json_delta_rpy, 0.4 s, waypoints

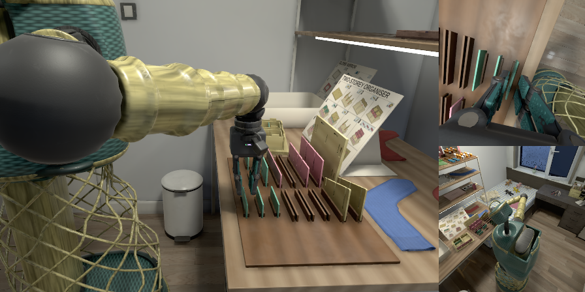R 491 -351 81, 0 -1 -100, -99 13 0, 22. Base. Camera 298 -1028 460, 17 91 -37, 98 -18 1

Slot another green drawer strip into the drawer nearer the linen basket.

{"arm": {"position": {"x": 0.6, "y": -0.2, "z": -34.2}, "rotation": {"roll": 0.1, "pitch": 0.0, "yaw": 0.0}}}
